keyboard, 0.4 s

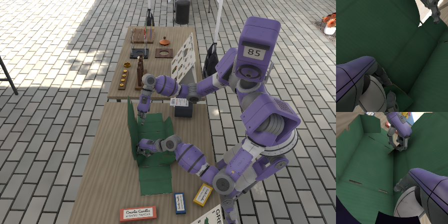R -121 1037 1102, -6 100 7, -25 6 -97, 70, tips 16 -12 123, 15 102 125, 6 44 74, -10 40 66. L -126 1062 844, -40 91 -5, 85 36 -38, 0, tips 17 -38 106, 19 -53 108, 6 -46 62, -10 -43 56. Base. Camera 1108, 1 67 74, 100 -1 0

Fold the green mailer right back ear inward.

R> a18 r21 w78 i2 e13 l5 index 0 1 0
